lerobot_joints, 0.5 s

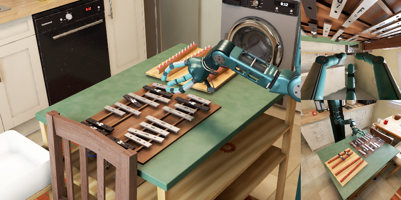R joints -38 -8 120 -22 -69 -59, 424 273 132, 47 74 -48, -58 67 46, 30, tips 0 -24 153, 20 12 153, -20 12 153. Torso joints 755. Base. Camera -758 879 802, 80 -36 -48, -43 -90 -5
{"j1.pos": -37.7, "j2.pos": -7.6, "j3.pos": 120.1, "j4.pos": -21.6, "j5.pos": -68.8, "j6.pos": -59.3, "grip.pos": 20, "thumb_x.pos": 0.0, "thumb_y.pos": -23.7, "thumb_z.pos": 152.8, "index_x.pos": 20.1, "index_y.pos": 11.6, "index_z.pos": 152.7, "middle_x.pos": -20.1, "middle_y.pos": 11.6, "middle_z.pos": 153.0, "t1.pos": 755.0, "forward.pos": 0.0, "left.pos": 0.0, "turn_left.pos": 0.0}

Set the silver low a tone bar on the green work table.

{"j1.pos": -50.3, "j2.pos": -3.8, "j3.pos": 117.0, "j4.pos": -37.3, "j5.pos": -64.2, "j6.pos": -99.9, "grip.pos": 20, "thumb_x.pos": 0.0, "thumb_y.pos": -23.6, "thumb_z.pos": 153.1, "index_x.pos": 20.1, "index_y.pos": 11.4, "index_z.pos": 152.8, "middle_x.pos": -20.0, "middle_y.pos": 11.4, "middle_z.pos": 153.0, "t1.pos": 755.0, "forward.pos": 0.1, "left.pos": 0.0, "turn_left.pos": 0.0}
